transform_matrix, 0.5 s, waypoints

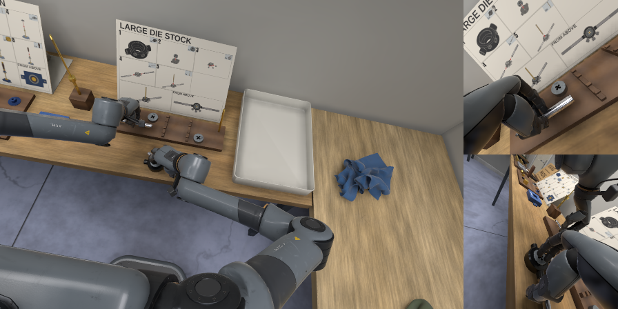R 475 -31 37, 10 10 -99, 50 86 14, 58, tips 17 9 123, 27 84 125, 6 83 125, -13 40 67. L 620 117 57, 0 1 -100, -100 -7 0, 6, tips 15 -33 123, 24 -56 125, 6 -56 123, -13 -41 58. Base. Camera 112 -178 882, 48 -8 -87, 15 -97 18
right matrix: -0.861 0.499 0.100 0.475 0.508 0.855 0.104 -0.031 -0.034 0.141 -0.989 0.037; gripper: 0.058; thumb: 0.017 0.009 0.123; index: 0.027 0.084 0.125; middle: 0.006 0.083 0.125; ring: -0.013 0.040 0.067
left matrix: 0.065 -0.998 0.004 0.620 -0.998 -0.065 0.008 0.117 -0.008 -0.004 -1.000 0.057; gripper: 0.006; thumb: 0.015 -0.033 0.123; index: 0.024 -0.056 0.125; middle: 0.006 -0.056 0.123; ring: -0.013 -0.041 0.058
base: 0.000 0.000 0.000

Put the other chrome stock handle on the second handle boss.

right matrix: -0.860 0.505 0.074 0.474 0.509 0.857 0.073 -0.033 -0.026 0.101 -0.995 0.024; gripper: 0.063; index: 0.027 0.080 0.125; middle: 0.006 0.095 0.127; ring: -0.013 0.041 0.066
left matrix: -0.450 -0.893 0.006 0.585 -0.893 0.450 0.001 0.123 -0.004 -0.005 -1.000 0.063; gripper: 0.000; thumb: 0.022 -0.067 0.107; index: 0.022 -0.036 0.115; middle: 0.006 -0.043 0.116; ring: -0.013 -0.042 0.056
base: 0.000 0.000 0.001
